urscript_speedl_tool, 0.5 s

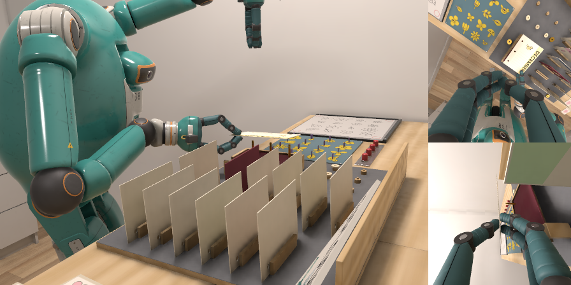R 42 260 1025, 99 10 12, -8 99 -14, 0, tips 0 -7 145, 12 7 146, -12 7 146. L 106 38 1136, 0 100 0, 3 0 -100, 0, tips 0 5 145, 12 -3 146, -12 -3 146. Base. Camera 375, -1 26 97, 100 5 0

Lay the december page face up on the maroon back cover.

speedl(in_tool([-0.005, 0.032, -0.006, -0.09, 0.10, -0.03]), a=5) # right
rq_move(255) # right
set_thumb([0.000, 0.000, 0.000]) # right
set_index([0.000, 0.000, 0.000]) # right
set_middle([0.000, 0.000, 0.000]) # right
speedl(in_tool([0.000, 0.000, 0.000, 0.00, 0.00, 0.00]), a=5) # left
rq_move(255) # left
set_thumb([0.000, 0.000, 0.000]) # left
set_index([0.000, 0.000, 0.000]) # left
set_middle([0.000, 0.000, 0.000]) # left
set_base([0.000, 0.000, 0.000])
